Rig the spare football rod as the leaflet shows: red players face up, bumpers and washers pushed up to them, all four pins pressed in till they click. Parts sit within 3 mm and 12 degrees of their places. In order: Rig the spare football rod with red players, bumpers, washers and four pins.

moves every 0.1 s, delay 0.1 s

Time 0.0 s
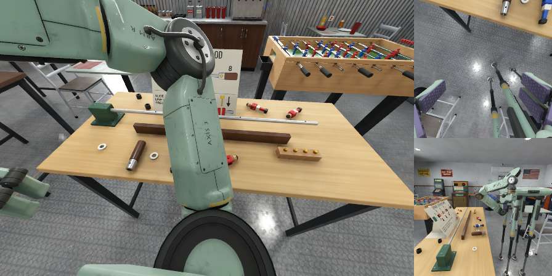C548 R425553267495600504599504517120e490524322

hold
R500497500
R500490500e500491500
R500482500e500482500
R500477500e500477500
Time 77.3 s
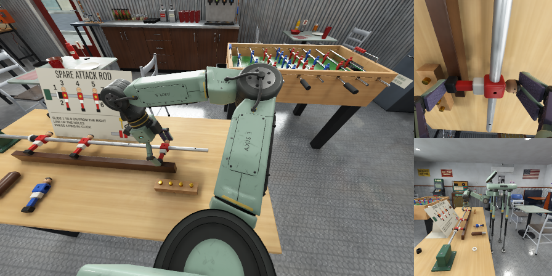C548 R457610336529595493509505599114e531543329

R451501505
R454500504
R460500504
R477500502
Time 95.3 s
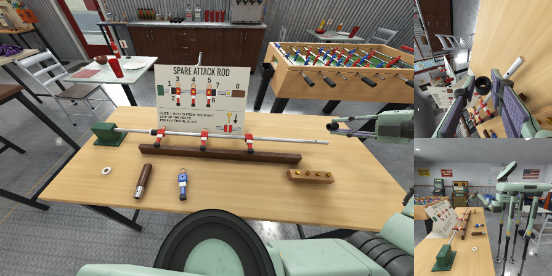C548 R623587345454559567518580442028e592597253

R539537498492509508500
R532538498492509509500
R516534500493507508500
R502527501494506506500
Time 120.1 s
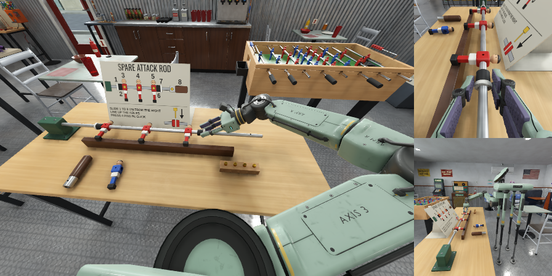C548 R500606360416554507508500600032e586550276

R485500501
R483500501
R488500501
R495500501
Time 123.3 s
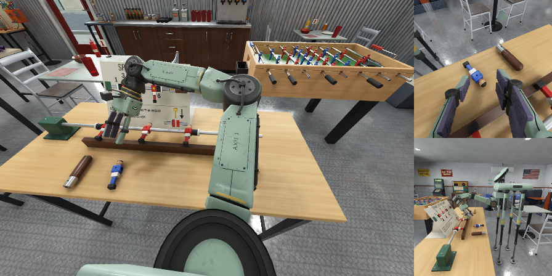C548 R417591338462568437415501552048e524551335

R447506485503481499500e425506505
R446508485503481499500
R447510485504481499500
R449513486504481499500e418509481
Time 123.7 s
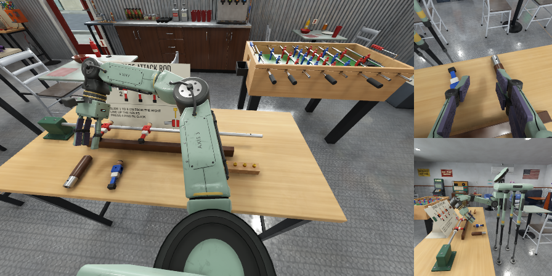C548 R395594332482571432404501526048e492554337

R459516487503482500500
R471518489503485500500
R485513494502491500500
hold
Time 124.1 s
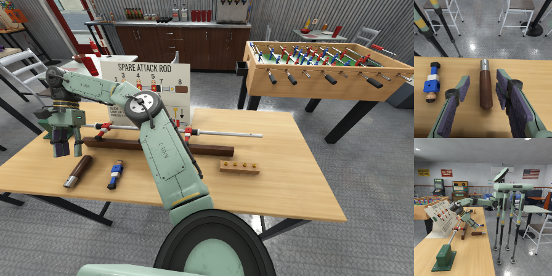C548 R380600327499574433400502503048e463560329

hold
hold
R500511498500501501500
R499522496
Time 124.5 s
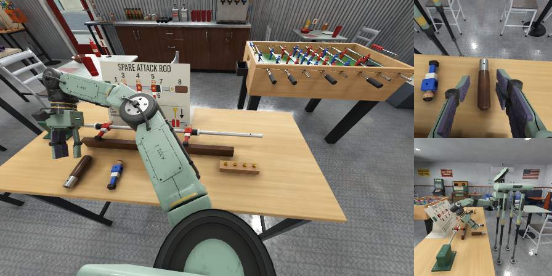C548 R379601327500574433400501502048e460560328

R500528495500500501500
R499527495
R500525495
R500520496
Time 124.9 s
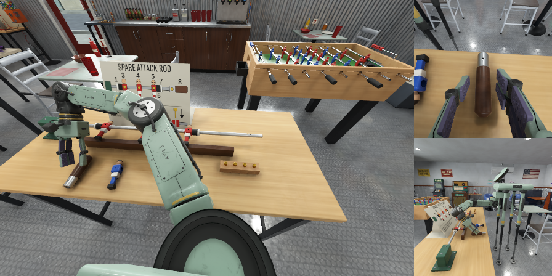C548 R379612324499574433400500502048e462565330

R500513498
R500508499
hold
hold
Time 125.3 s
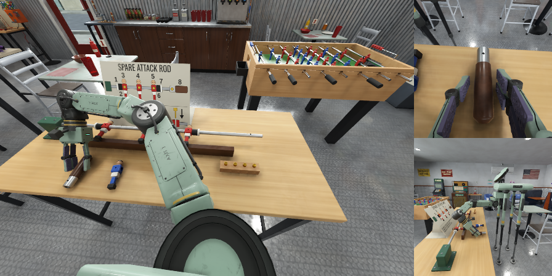C548 R379617323499574433400500502048e463568331

R500499500501500500470
hold
R500500500
hold
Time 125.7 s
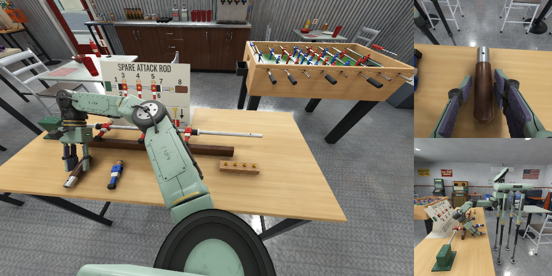C548 R379617324499575434400500502037e463568331

hold
hold
hold
hold
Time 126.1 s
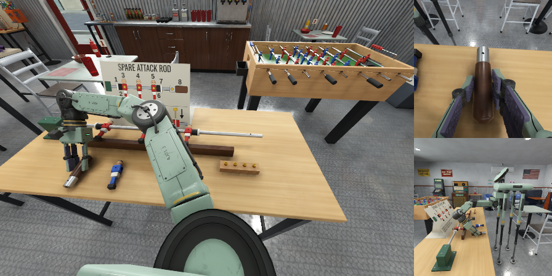C548 R379617324499575434400500502032e463568331

hold
hold
R501487500500501500500
R505474499500503500500e512481502
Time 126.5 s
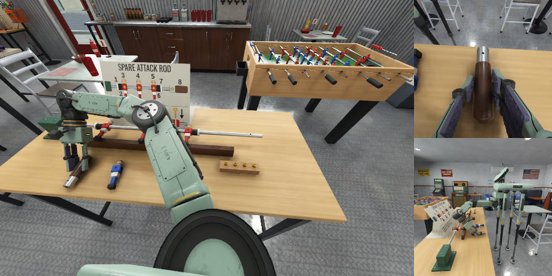C548 R379617324499575434400500502031e464568331

R518465499500507501500
R531466498499509500500
R543470498499511500500
R549475497499512500500
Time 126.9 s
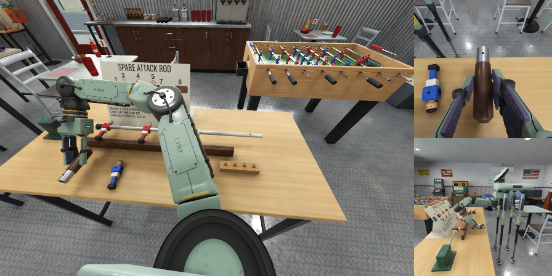C548 R388604323492575434401500512031e475559334

R552480497499512500500e571476503
R553483497499511500500e569487500
R554486498499510500500e569497497
R556487499499511500500
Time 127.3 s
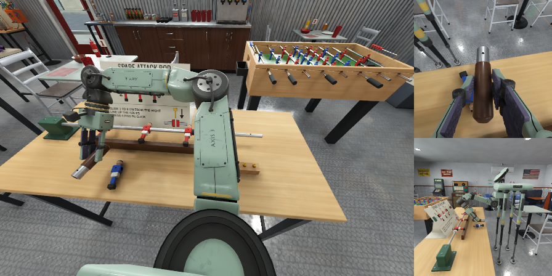C548 R409596321480575437404499529031e505550337

R555488499499511500500
R556490499499510499500e566506483
R556491500499510499500e562510480
R556493502499510500500e560507474
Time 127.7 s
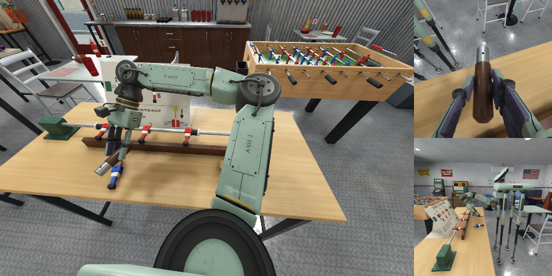C548 R432591321471575440410499544031e533549331

R556493502499510500500e558501467
R557494502500511500500e555501462
R556495503500511500500e550501459
R557496503500510500500
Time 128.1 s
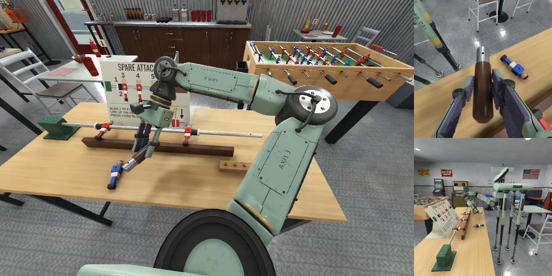C548 R455589322461575446418499557031e557551318

R556496504499510499500
R556497505499510499500e537506455
R555498506499510500500e532506455
R556499506500510500500e528507455
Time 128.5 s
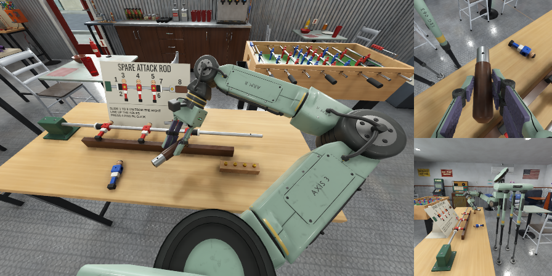C548 R478587323453574452428500569031e576553300

R556499507500510500500e524509457
R555500508500510499500e519508460
R555501510500510499500e514500461
R555501510500510500500e510497464
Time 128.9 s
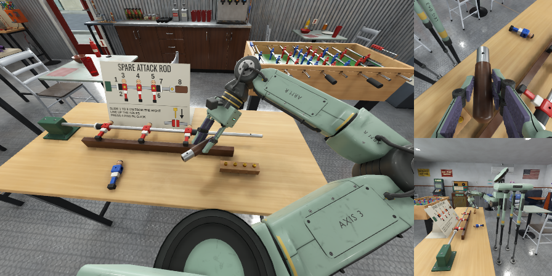C548 R502587326447574460439499579031e586556281

R556502511500511500500e509501467
R555503511500511499500e507505474
R554504512500511499500e505505479
R554504513500510500500e504506484
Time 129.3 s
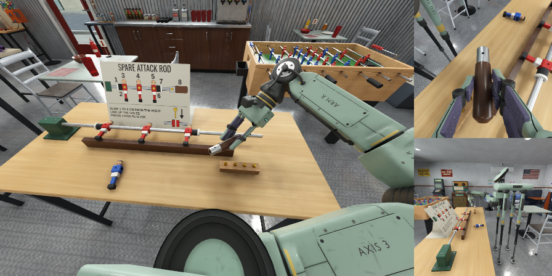C548 R525588331441574469453500588031e590557267

R554505514500511500500e503506488
R555506515500511500500e502505493
R554507516500511499500
R553508516500511499500
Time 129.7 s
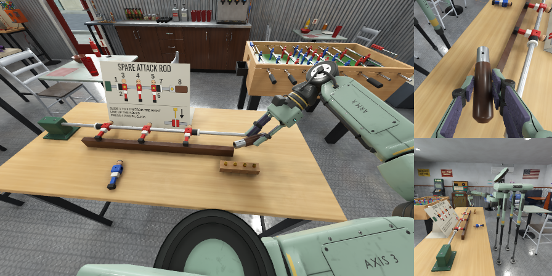C548 R547590336436574478467499594031e592559261

R553509517500512499500
R553510518500512500500
R552513520500513500500e500506512
R550515521500513499500e499506514
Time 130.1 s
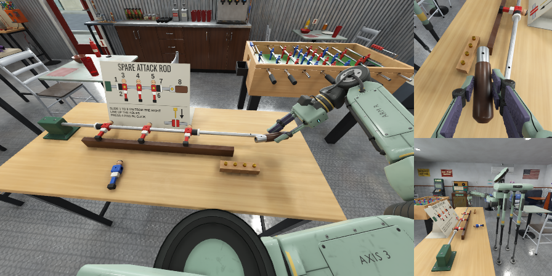C548 R569594343433574489484500599031e592563262

R544519521500514499500e499507513
R534522521500514499500
R517523516500512499500
R501520511501508499500
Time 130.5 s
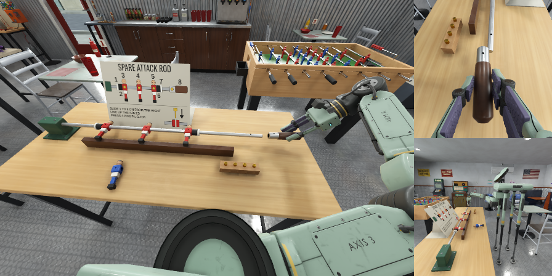C548 R586602351432574502503500600031e592566267

R496513506501505499500
R498504503500502500500
R500500501
hold
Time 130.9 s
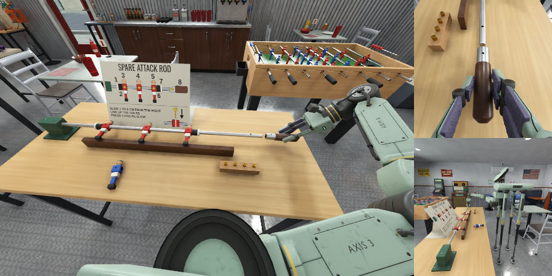C548 R585606353433574506509500600031e592569266

R499500500
R494500500500500499500
R489500500499500498500
R488500500
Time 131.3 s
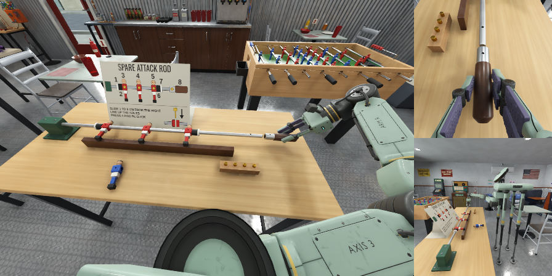C548 R584606353434575506509500600031e592569266

R490500501
R489500501
R487500501
R491500501
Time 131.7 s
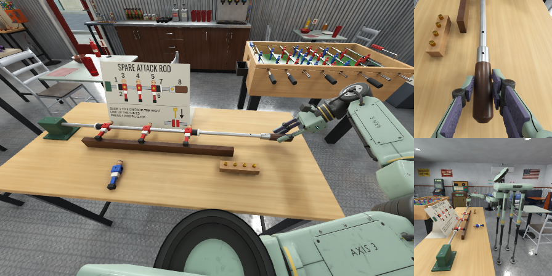C548 R579606354435575505509501600031e593568265

R497499500
hold
hold
R488500501
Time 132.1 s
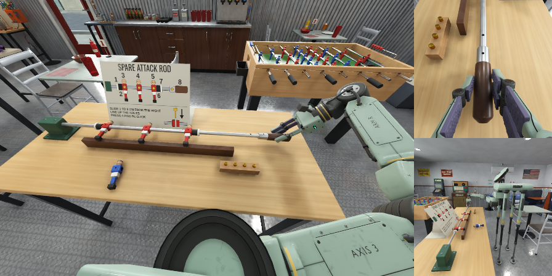C548 R577606354435575505509501600031e593568264

R476500502
R470500503e500497496
R473500502e500496497
R480500501
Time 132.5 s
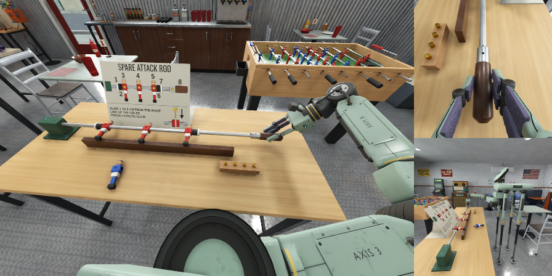C548 R568606355435576505509501600031e593568263

R487500501
hold
hold
hold
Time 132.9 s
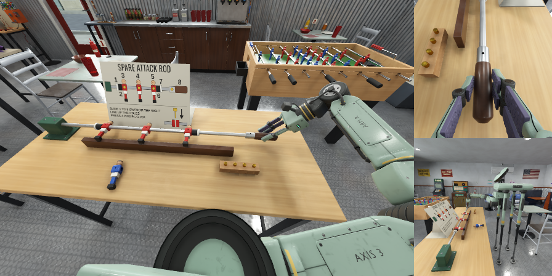C548 R564606355435576506509501600031e593567262

R498500500500499501513
hold
hold
hold
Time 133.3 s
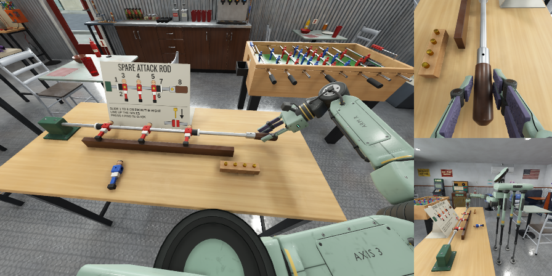C548 R563606355434575505508501600039e593567262

hold
hold
R501498500
R505486500
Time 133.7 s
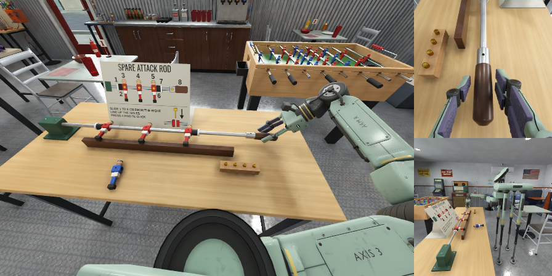C548 R563606355434575505508501600045e593567262

R509472498500500499480
R508468493500500495500
R501472487499500490500
R490478475499500483500e493461474
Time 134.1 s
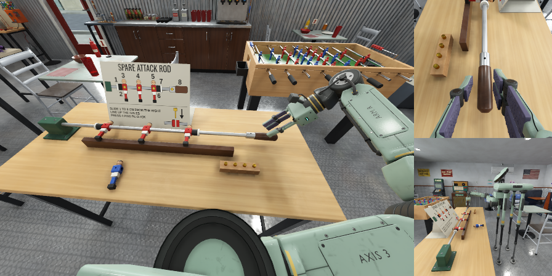C548 R566596353438578505509500600033e592563262

R479485464498500478500e490458464
R472493457498500476500e491470463
R468502455497499475500e494485468
R469511457497499475500e495491477
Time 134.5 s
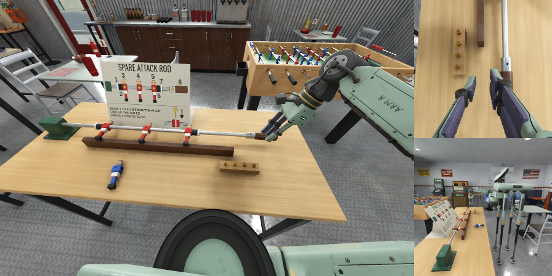C548 R557591338465594503509500600025e589548249

R471518460497499477500e498498485
R478523471498500482500e500500493
R486525482499500487500
R494517492
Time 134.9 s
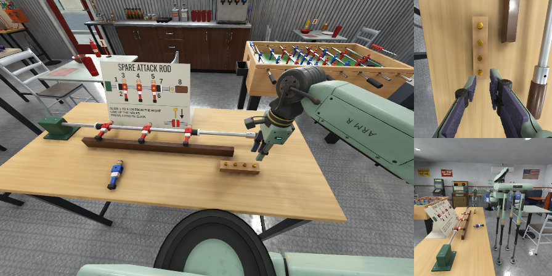C548 R546599324496600500508500600025e587546242

hold
hold
hold
R502510500499500499500
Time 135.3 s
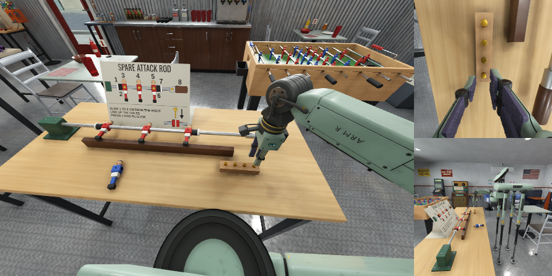C548 R546601322499600500508500600025e587545242

R504520500
R504524500
R502520501
R501513500
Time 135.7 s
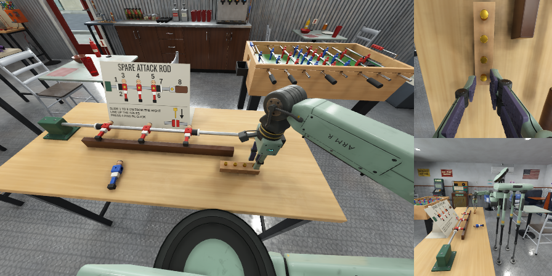C548 R547609322499600499508501600025e588547242

R500507500
R500503500
hold
hold
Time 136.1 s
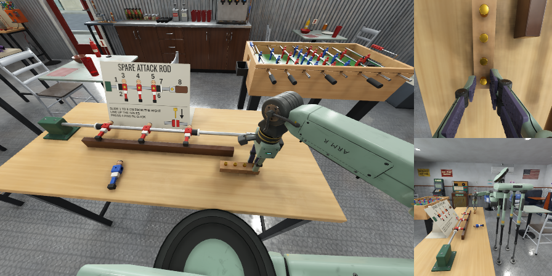C548 R547612322500600499508501600025e589549243

R500500500500500499475
hold
hold
hold
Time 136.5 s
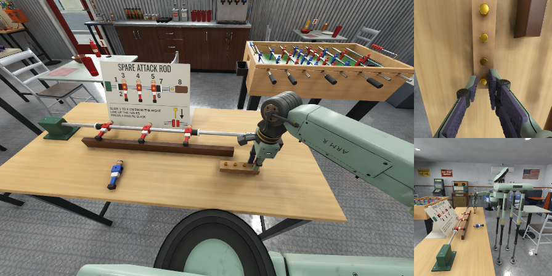C548 R547612322501600499508501600017e589549243

hold
hold
hold
hold
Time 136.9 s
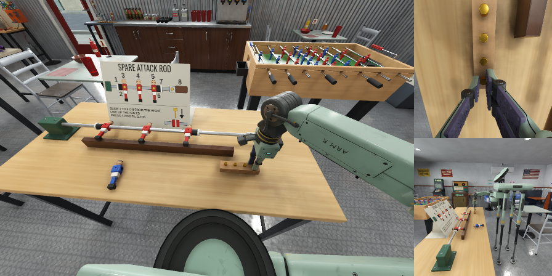C548 R547612322501600499508501600010e589549243

hold
hold
R500488500
R500475501
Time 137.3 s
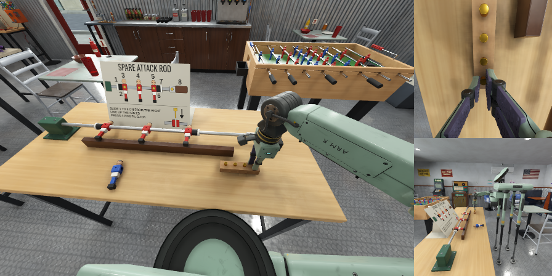C548 R547612322500600499508501600010e589549243

R501468504
R501466510e500497510
R501467523500500501500e503503525
R502470535e500497536
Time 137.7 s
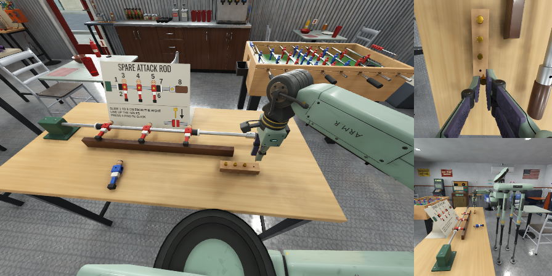C548 R547598325500600500508500600010e588545244

R503475545
R503481549501500499500
R502491549
R503500546
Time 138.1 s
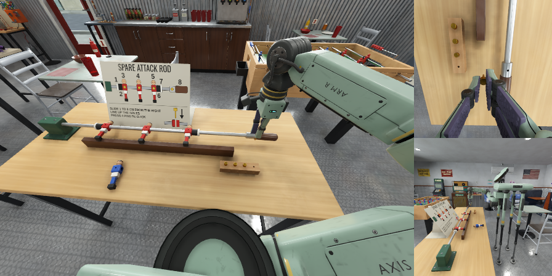C548 R548588344500600499508501600010e586543261

R502510533
R501516520
R501513509
hold
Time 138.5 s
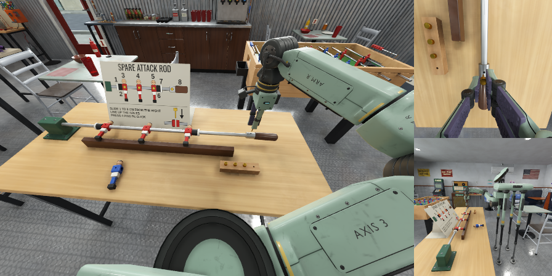C548 R549592356500600500508500600010e584544274

hold
hold
R499505499
R499509498
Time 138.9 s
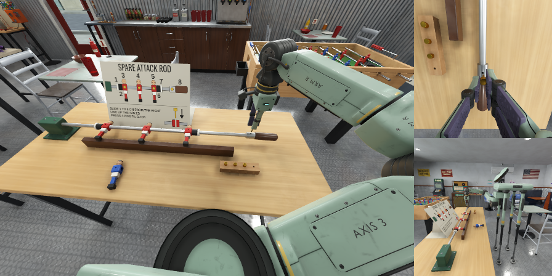C548 R549593356500600500508500600010e584545274

R499512498500500501500
R500511499
R500507500
hold
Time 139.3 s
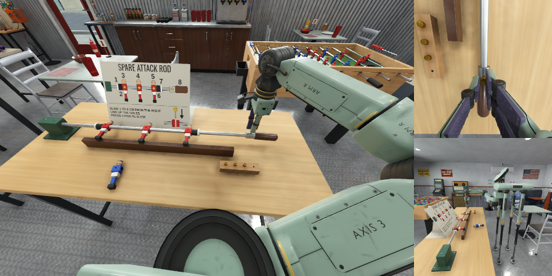C548 R549597356499600500508500600010e585547274

hold
R500509500
R500514500
R500518500
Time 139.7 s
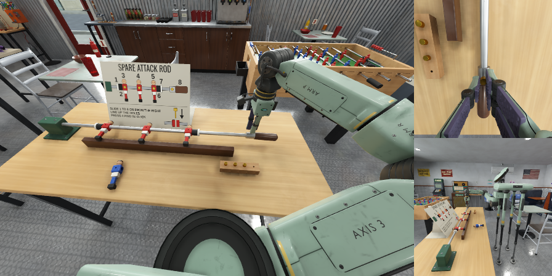C548 R549599356499600500508500600010e586547274

R500518500
R500518501
hold
R500510500
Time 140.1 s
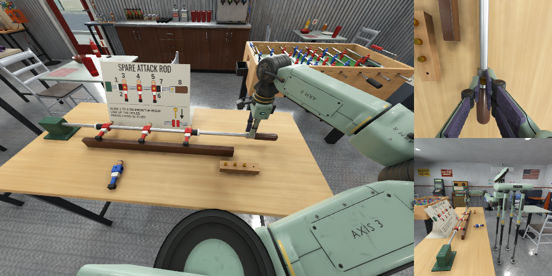C548 R549601356500600501508499600010e586549274

hold
R500509500
R500505500
R500501500499500500515
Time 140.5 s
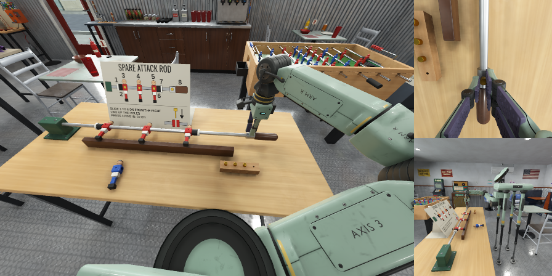C548 R549601356500600501508499600010e586549274

R500500500
hold
hold
hold
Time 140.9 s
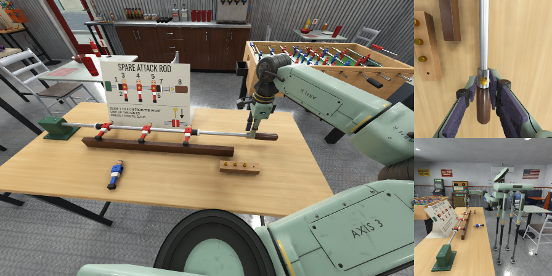C548 R549601356500600500508500600025e586548274

hold
R500497500
R500487500
R499476498499501500500
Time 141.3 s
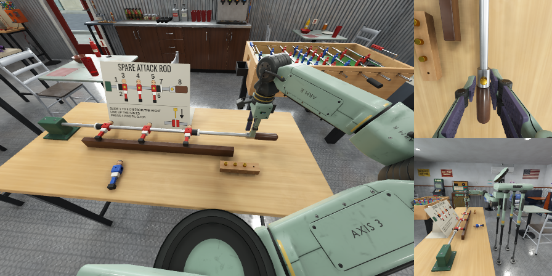C548 R549600356500600500508500600025e586548274

R494474491499505500500
R489479483500509500500
R482487471500514500500e501493482
R476495462500517500500e505501479
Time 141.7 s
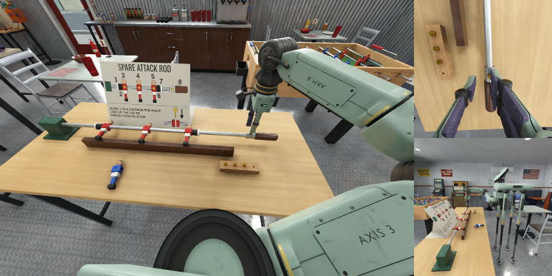C548 R546591351500600500517500598025e584543272

R474503458499518500500e505501476
R474510458499518500500
R475518460499518501500e505506479
R477524463499516501500e508516485
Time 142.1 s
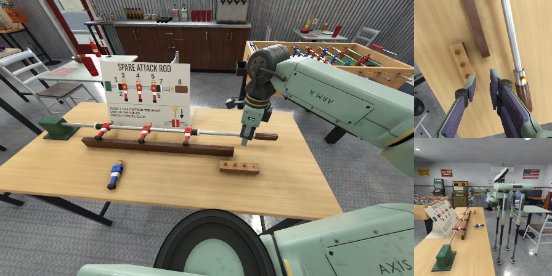C548 R535593334500600500542500591025e586542262

R484527474500512501500e507516490
R489527483500509500500
R495517493499505501500
hold
